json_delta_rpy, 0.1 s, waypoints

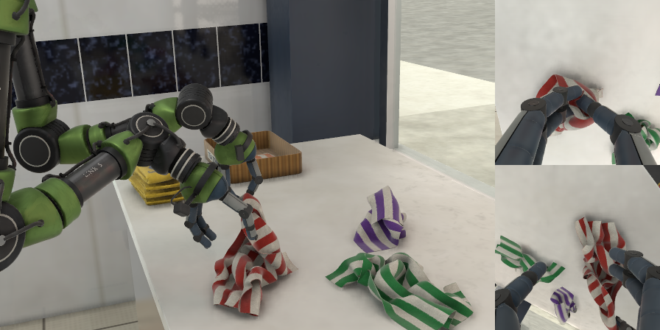R 395 -135 168, 37 1 -93, -65 71 -25, 79, tips 0 -48 146, 12 48 147, -12 48 147. L 488 59 156, 9 0 -100, 100 -4 9, 0, tips 0 7 145, 12 -3 147, -12 -3 147. Base. Camera 97 -1167 644, 30 90 -30, 94 -33 -5

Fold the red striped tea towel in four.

{"right": {"position": {"x": -1.6, "y": 4.4, "z": -2.6}, "rotation": {"roll": 0.6, "pitch": -1.6, "yaw": -1.5}, "thumb": {"thumb_x": 0.0, "thumb_y": -0.3, "thumb_z": 0.0}, "index": {"index_x": 0.0, "index_y": 0.4, "index_z": 0.0}, "middle": {"middle_x": 0.0, "middle_y": 0.4, "middle_z": 0.0}}, "left": {"position": {"x": 3.2, "y": -2.7, "z": 39.3}, "rotation": {"roll": 0.2, "pitch": 0.7, "yaw": -0.4}, "thumb": {"thumb_x": 0.0, "thumb_y": -25.3, "thumb_z": -14.9}, "index": {"index_x": 0.0, "index_y": 18.9, "index_z": -10.7}, "middle": {"middle_x": 0.0, "middle_y": 20.7, "middle_z": -11.1}}, "base": {"forward": -0.2, "left": 0.4, "turn_left": 0.0}}
